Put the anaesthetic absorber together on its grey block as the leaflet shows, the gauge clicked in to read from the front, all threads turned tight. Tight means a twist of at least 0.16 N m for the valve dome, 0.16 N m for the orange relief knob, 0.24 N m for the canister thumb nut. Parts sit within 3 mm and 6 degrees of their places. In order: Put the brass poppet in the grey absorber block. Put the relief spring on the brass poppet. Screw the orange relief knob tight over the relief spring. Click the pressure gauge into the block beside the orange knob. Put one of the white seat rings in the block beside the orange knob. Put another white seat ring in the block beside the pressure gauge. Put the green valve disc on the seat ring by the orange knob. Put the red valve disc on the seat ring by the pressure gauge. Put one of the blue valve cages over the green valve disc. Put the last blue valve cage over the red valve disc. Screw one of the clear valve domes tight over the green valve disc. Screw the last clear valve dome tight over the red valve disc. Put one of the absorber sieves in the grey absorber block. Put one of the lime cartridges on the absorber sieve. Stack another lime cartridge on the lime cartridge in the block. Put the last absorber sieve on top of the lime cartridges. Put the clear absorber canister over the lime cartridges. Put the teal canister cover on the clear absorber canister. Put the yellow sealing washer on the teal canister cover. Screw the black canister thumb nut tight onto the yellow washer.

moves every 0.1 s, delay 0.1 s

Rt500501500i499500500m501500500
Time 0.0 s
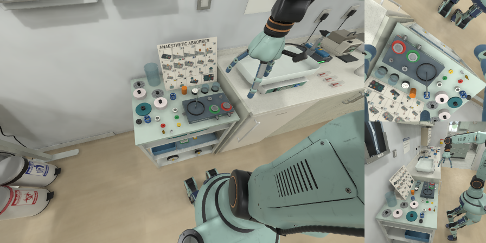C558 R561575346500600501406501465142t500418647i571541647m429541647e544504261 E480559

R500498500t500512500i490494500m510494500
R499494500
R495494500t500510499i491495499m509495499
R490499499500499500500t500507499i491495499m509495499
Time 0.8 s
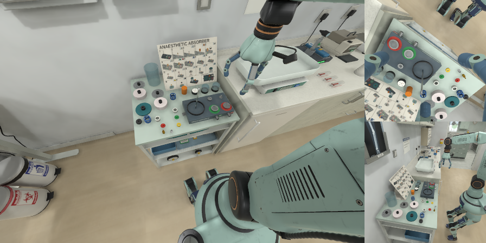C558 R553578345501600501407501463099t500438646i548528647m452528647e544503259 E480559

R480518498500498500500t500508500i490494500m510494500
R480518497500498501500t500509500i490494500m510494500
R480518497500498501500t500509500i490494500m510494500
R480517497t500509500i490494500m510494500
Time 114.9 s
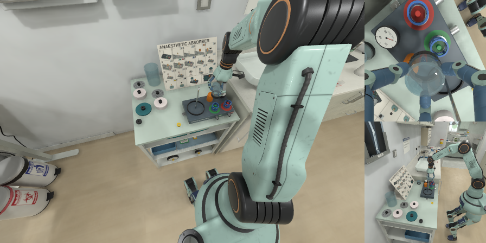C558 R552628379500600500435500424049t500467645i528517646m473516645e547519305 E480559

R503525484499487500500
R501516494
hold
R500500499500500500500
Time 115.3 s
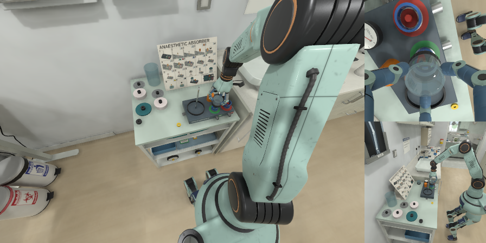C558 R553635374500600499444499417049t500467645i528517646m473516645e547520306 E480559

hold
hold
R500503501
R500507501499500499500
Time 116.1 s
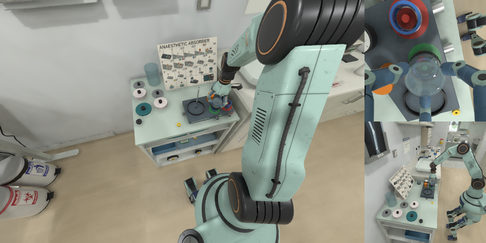C558 R553642374501600498444499417049t500467645i528517646m473516645e547523310 E480559

R500513500
R500510500
R500506500
Rt500530487i463478477m534479480
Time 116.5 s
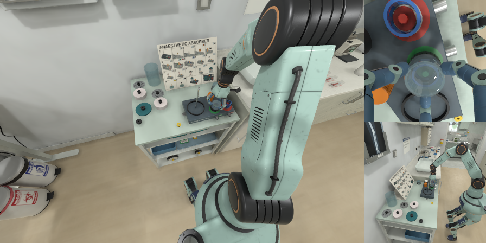C558 R553646374500600498444499417049t500466645i529516646m473516644e547524312 E480559

hold
hold
R501501500500524500500
R500501500500548500500
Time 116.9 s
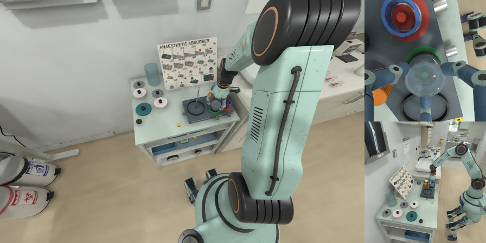C558 R553647374500600499433499426049t500467645i528517646m472516645e547524312 E480559

R501501500500556500500
R501501500500556500500
R501501500500557500500
R501501500500558500500
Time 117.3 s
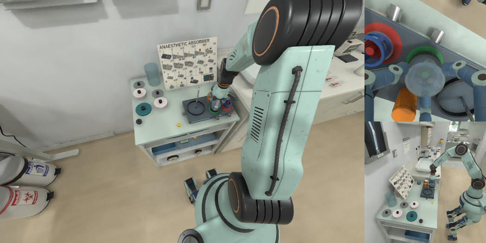C558 R553647374499600499400499502049t500467645i528517646m472516645e548524312 E480559

R500501500499556500500
R500501500499556500500
R501501500500558499500
R500501500500557499500
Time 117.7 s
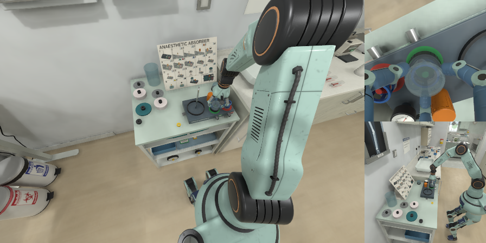C558 R553647374499600500436499577049t500467645i528517646m473516645e548524312 E480559

R500501500500556500500
R500501500500556500500
R500501500500557500500
R500501500500557500500
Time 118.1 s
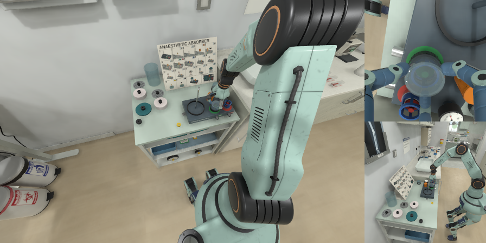C558 R553647374499600501516499599049t500467645i528517645m472516645e547524312 E480559

R500501500500557499500
R500501500500557499500
R500501500500557500500
R500501500500557500500
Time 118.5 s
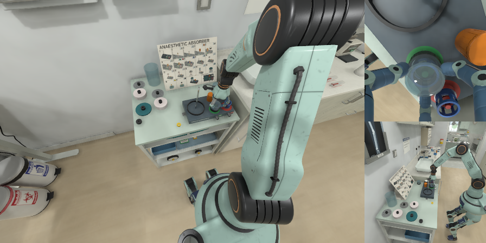C558 R553647374500600502584499554049t500467645i528517645m472516645e547524311 E480559

R500501500499558500500
R500501500499557500500
R500501501500557499500
R500501501500556499500i464476477m535479478
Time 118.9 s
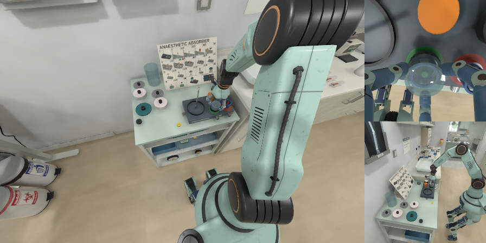C558 R553647374501600501596499470049t500467645i528517645m472516645e547524312 E480559

R500501501500557500500
R500501501500556500500
R500501501499556499500
R500501501499552499500t500523492i472481485m528483486
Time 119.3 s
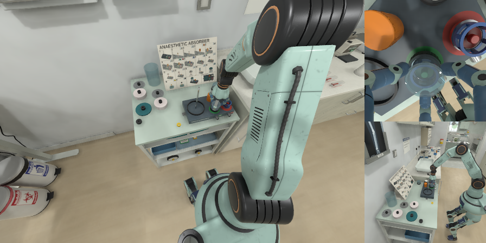C558 R553647374501600500540499408049t500467645i528517645m472516645e547524312 E480559

R500501501500533500500t500508498i489493497m510494497
Rt500499500i501500500m499500500
R501501501500502500500t500497500i502501500m497501500
Rt500496500i503502500m497502500
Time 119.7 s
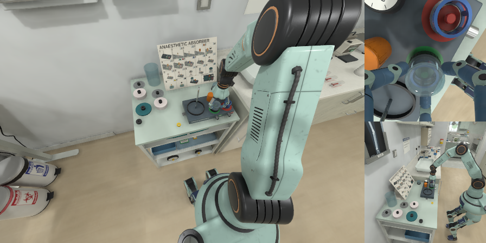C558 R553647374501600500512499401054t500465645i530518646m470518646e547524312 E480559

Rm498501500
R500500500t500499500
hold
R500499500500496500500i502501500m498501500
R500498500500477500500t500499500
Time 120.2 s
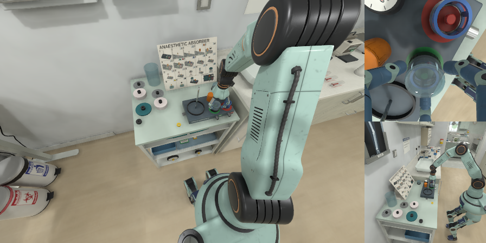C558 R553647374501600499513499401059t500462645i532519646m468519646e547524312 E480559

R500497500500457501500t500498501i502501501m498501501
R500497500499448501500i502501501m498501501
R500497500499447500500
R500498500500446501500t500499500i501500500
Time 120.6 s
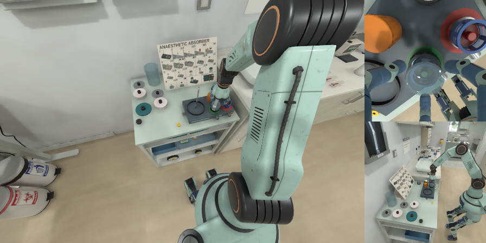C558 R553646374501600499570499428064t500460646i534520647m465520647e547524311 E480559

R500500500500447501500
R500500500500446501500
R500500500500446501500
R500500500500446501500
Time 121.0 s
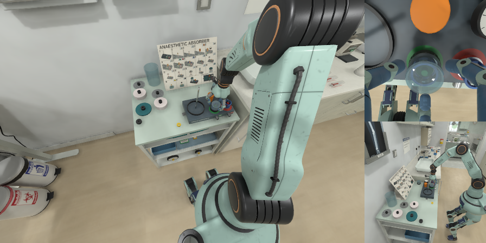C558 R553646374501600500600499502065t500459646i535520647m465520647e547524311 E480559

R500500500499446500500
R500500500500447500500
R500500500500445501500
R500500500500446501500
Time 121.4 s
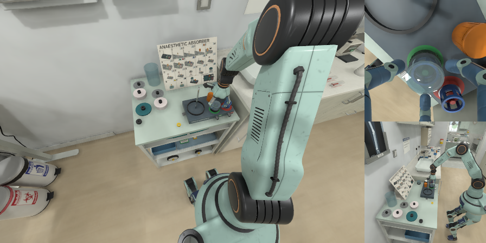C558 R553646374501600500566499575065t500459646i535520647m465520647e547523311 E480559

R500500500500447501500
R500500500500447500500
R500500500500446500500
R500500500500446500500
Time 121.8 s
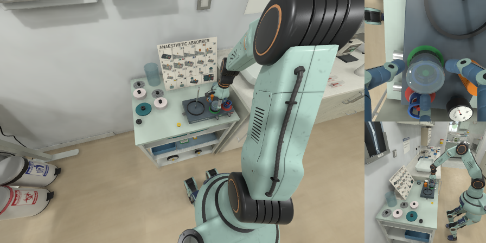C558 R553646374500600500490500599065t500459646i535520647m465520647e547523311 E480559

R500501500500446500500
R500502500499445501500
R500503500499446501500
R500503500500447500500
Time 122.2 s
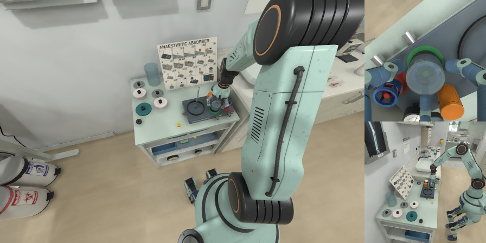C558 R553646374500600500420500560065t500459646i535520647m465520647e547524312 E480559

R500503500501451500500t500504500i496497500m505497500
R500502500500469500500
R500500500500490500500t500504500i495497500
R500500500500498500500t500504500i495498500m505497500
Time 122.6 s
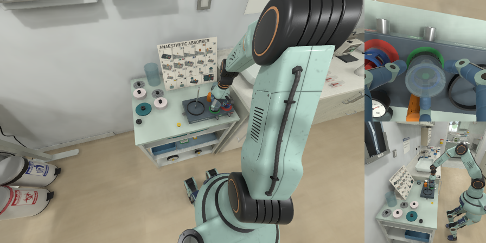C558 R553647374500600500400500506057t500463646i532518647m469518647e547524312 E480559

R500500500t500504500i495498500m500500499
Rt500504501i499500500m500501500
Rt500505499i492495498m509495498
Rt500517494i477486490m525486490
Rt500528487i464479479m537479479
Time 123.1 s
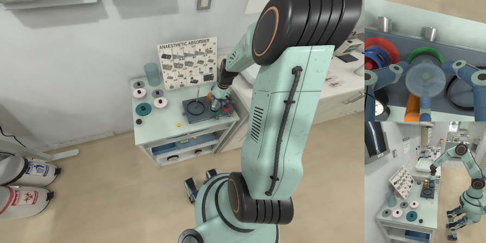C558 R553647374500600500400500506050t500467646i529516647m471517646e547524312 E480559

Rt500531485i461478475m539477475
R500500500500504500500
R500499500500523500500
R500499500500543500500
R500499500500552500500
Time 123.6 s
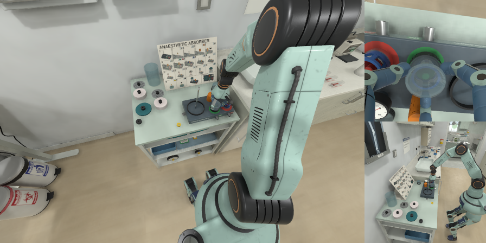C558 R553647374500600500404500530049t500468646i528516646m472517646e547524312 E480559

R500499500500554499500
R500499500500554499500
R500499501500554500500
R500499501500554500500
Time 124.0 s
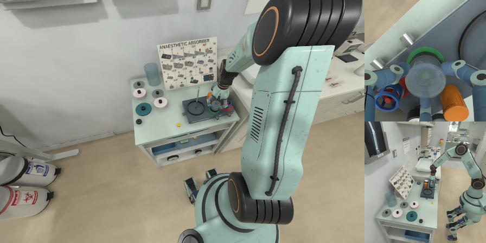C558 R553647374500600500456500590049t500468646i528516646m472517646e547524312 E480559

R500499500500554499500
R500499500500554499500
R500499500500554500500
R501499500500553500500i461480476m537476476
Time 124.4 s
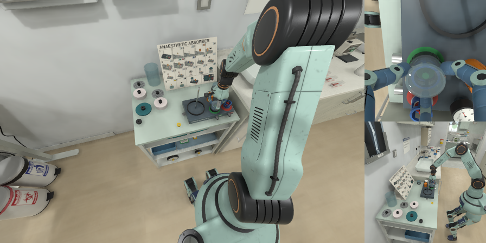C558 R553648374500600500537500593049t500468646i528516646m472517646e547524312 E480559

R501499500500553500500
R500499500500554500500
R501499500499554499500
R501499500499553499500
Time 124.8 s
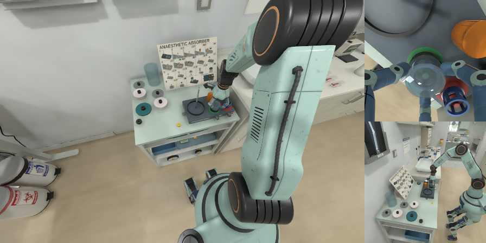C558 R553648374500600501593500537049t500468646i528516646m471517646e547524312 E480559

R500499500500554500500
R501499500500554500500
R501499500500554500500
R500499500500553499500
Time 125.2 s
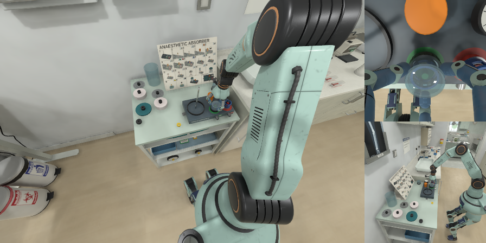C558 R553648374500600500590500457049t500467646i527516646m471516646e547524312 E480559

R500499499499554499500
R500499500499554500500
R500499500500550500500t500524490i470484484m531482484
R500499499500531500500t500508498i489494497m511493497
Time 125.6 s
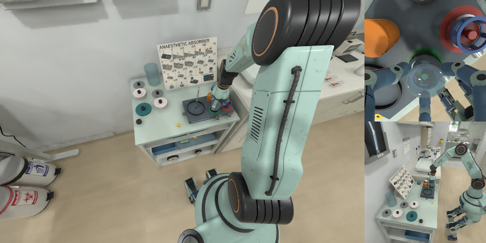C558 R553648374500600500530500405049t500468646i527517646m471516646e547525312 E480559

R500499500500510500500t500499500i501500500m499500500
Rt500497500i502502500m498501500
Rt500495500i504502500m496502500
Rt500494500i506503500m496503500
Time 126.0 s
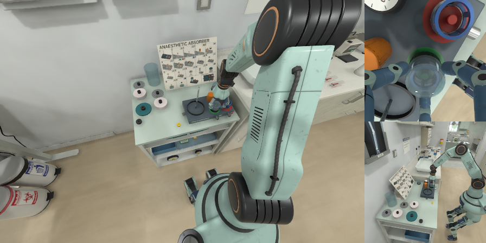C558 R553648374500600500513500401055t500464646i530518647m468518647e547524312 E480559

Rt500496500
Ri503501500
hold
hold
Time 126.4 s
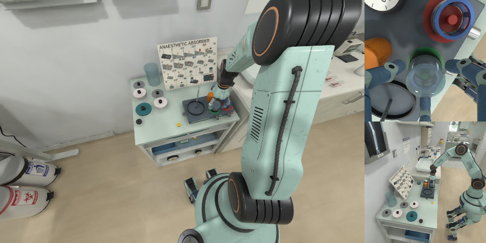C558 R553647374500600500513500401065t500460646i535520647m465520647e547524312 E480559

R500499500500478500500
R500497500500455500500
R500496500500446500500
R500497500500447500500
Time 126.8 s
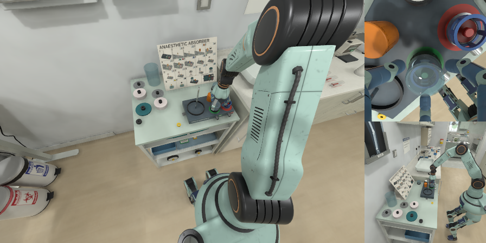C558 R553646374500600500562500421065t500460646i535520647m465520647e547524312 E480559

R500498500500446501500
R500500500500447501500
R500500500500446500500
R500500500500447500500
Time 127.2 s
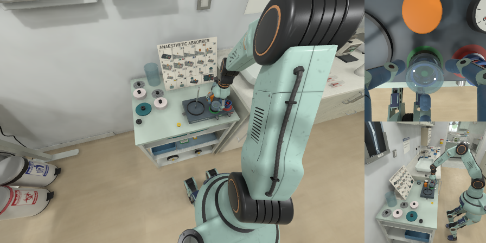C558 R553646374500600500600500492065t500460646i535520647m465520647e547524311 E480559

R500500500500446501500
R500500500500447501500
R500500500500446500500
R500500500500446500500
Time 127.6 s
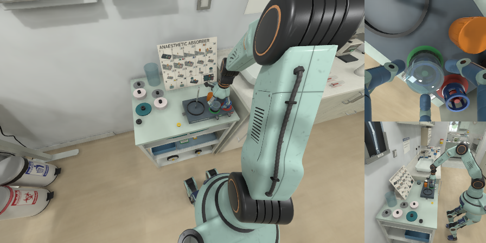C558 R553646374500600500574500568065t500460646i535520647m465520647e547524311 E480559

R500500500500447501500
R500500500500447501500
R500500500500447500500
R500500500500447500500
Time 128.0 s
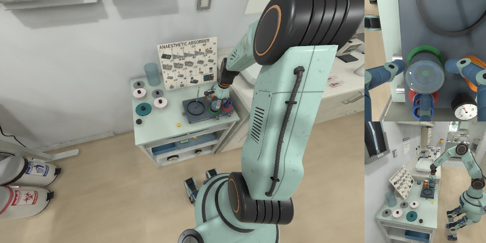C558 R553646374500600500501500600065t500460646i535520647m465520647e547524311 E480559

R500500500500447500500
R500501500500446500500
R500502500500446501500
R500503500500446501500
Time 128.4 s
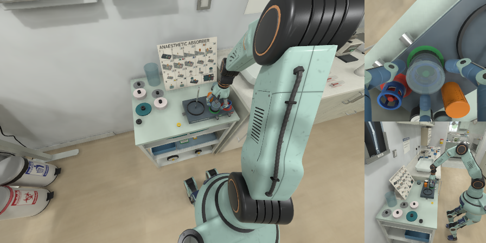C558 R553646374500600500427500569065t500460646i535520647m465520647e547524312 E480559

R500503500500447500500
R500503500500451500500t500504501i496498500m505497500
R500501500500470500500
R500500500500489500500t500505500i496498500m505497500
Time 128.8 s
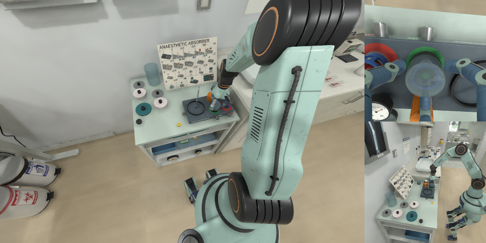C558 R553648374500600500400500509059t500463647i533519647m468519647e547525312 E480559

Rt500506500i496498500m505497500
Rt500506500i496498500m505497500
Rt500501499i498499499m502499499
Rt500513495i484491494m517490493
Rt500525490i469482485m531482484
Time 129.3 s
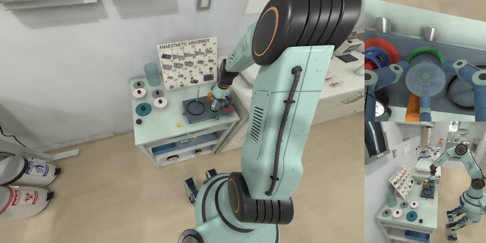C558 R553647374500600500400500508053t500466647i531518647m470517647e547525312 E480559

R500500500500504500500t500532485i461478476m539477475
R500500500500523500500
R500500500500543500500m538478476
R500499500500552499500
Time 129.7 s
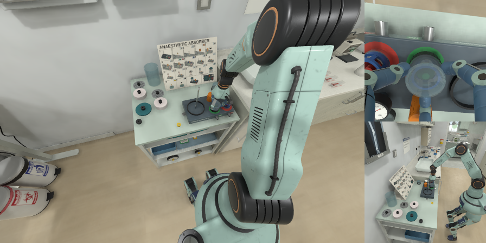C558 R553648374500600500405500532049t500468646i529517646m472516646e547525312 E480559

R500499500500553499500
R500499500500553500500
R500499500500554500500
R500499500500554499500
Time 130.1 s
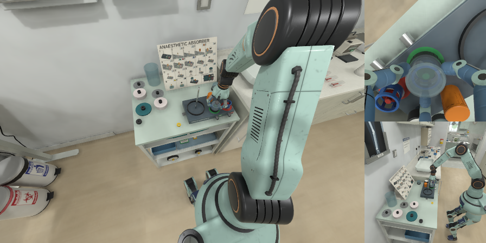C558 R553648374500600500458500591049t500468646i529517646m472516646e547524312 E480559

R500499500500554499500
R500499500500554500500
R500499500500555500500
R500499501500554499500
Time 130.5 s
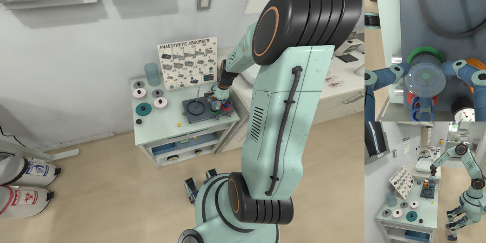C558 R553648374500600500538500593049t500468646i529517646m472516646e547524312 E480559

R500499501500554499500
R500499501500554500500
R500499500500554500500
R501499500500553500500
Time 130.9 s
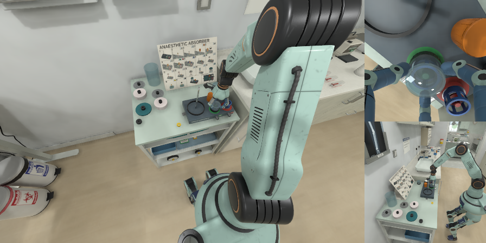C558 R553648374500600500594500535049t500468646i529517646m472516646e547524312 E480559

R501499500499554500500
R501499500499554500500
R501499500500554499500
R500499500500554499500
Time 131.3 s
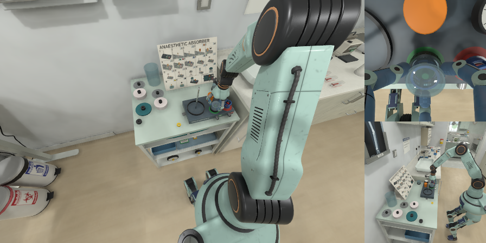C558 R553648374500600500590500456049t500468646i529517646m472516646e547524312 E480559

R500499500500555500500
R501499500500554500500
R501499500499550500500t500524490i471483485m531483484
R501499500499531500500t500508498i489494497m512494497
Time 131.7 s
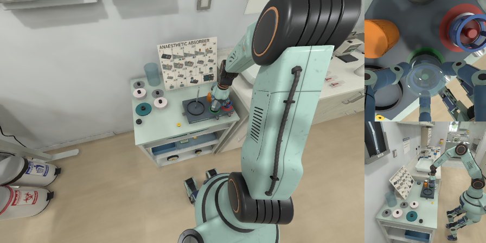C558 R553648374500600500529500404049t500468646i529517646m472516646e547525312 E480559

Rt500499500i501500500m499500500
Rt500497500i503501500m498501500
Rt500496500i504502500m497502500
R500500500t500494500i505503500m495504499
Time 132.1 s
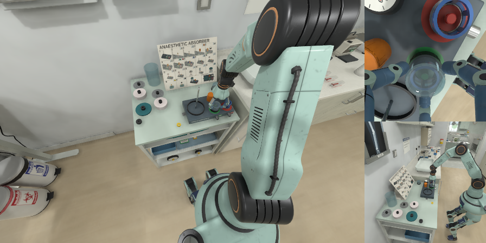C558 R553648374500600500511500401055t500465646i531518646m469517647e547525312 E480559

Ri503502500
hold
R500500500500496500500m499500500
R500499500500477500500
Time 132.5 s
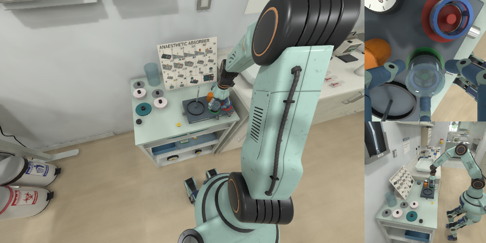C558 R553648374500600500512500401065t500459646i535520646m464521646e547525312 E480559

R500497500500457500500m501500500
R500496500500448500500
R500497500500447501500
R500498500500445501500
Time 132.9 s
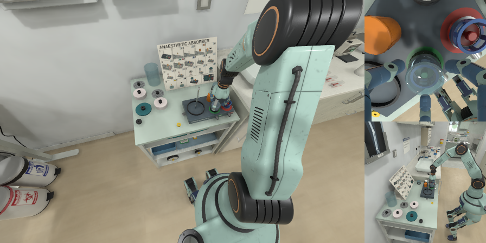C558 R553647374500600500569500428065t500459646i535520646m465521646e547524312 E480559

R500500500500446501500
R500500500500445500500
R500500500501446500500
R500500500500446501500
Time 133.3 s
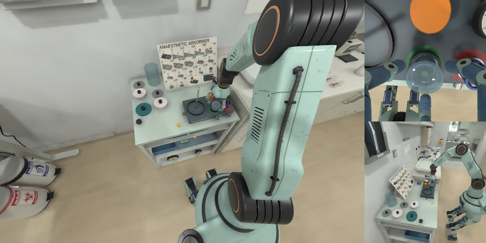C558 R553646374501600500600499502065t500459646i535520646m465521646e547524311 E480559

R500500500500446501500
R500500500500446501500
R500500500500446500500
R500500500500446500500
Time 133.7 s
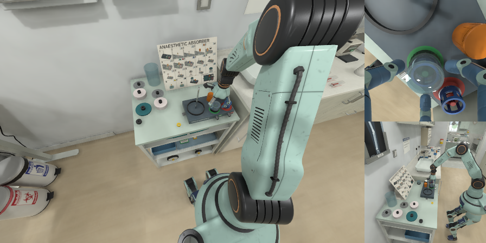C558 R553646374500600500566500575065t500459646i535520646m465521646e547524311 E480559

R500500500500445500500
R500500500500446500500
R500500500500446501500
R500500500500446501500
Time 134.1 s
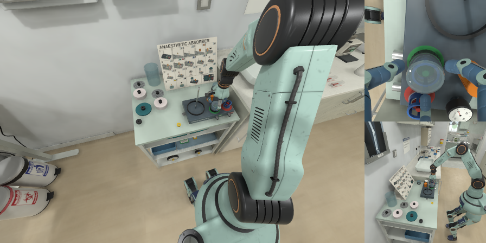C558 R553646374500600500489500599065t500459646i535520646m465521646e547524311 E480559

R500500500500446500500
R500500500500446500500
R500500500500447500500
R500502500500446500500
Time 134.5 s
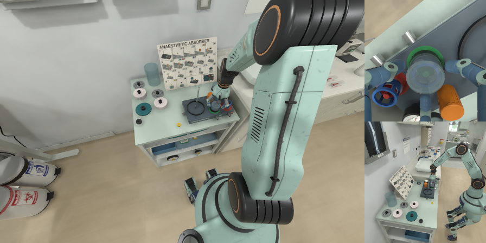C558 R553646374500600500419500559065t500459646i535520646m465521646e547524311 E480559

R500503500500446500500
R500503500500445501500
R500503500500450501500t500504500i496498500m504497500
R500502500500469500500
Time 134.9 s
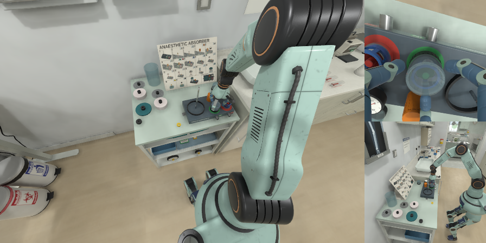C558 R553647374499600500402499481065t500459646i534520646m465521646e548525312 E480559

Rt500504500
R500500500500498500500t500504500i497498500m504498500
Rt500504500i497498500m504498500
Rt500504500i497498500m504498500
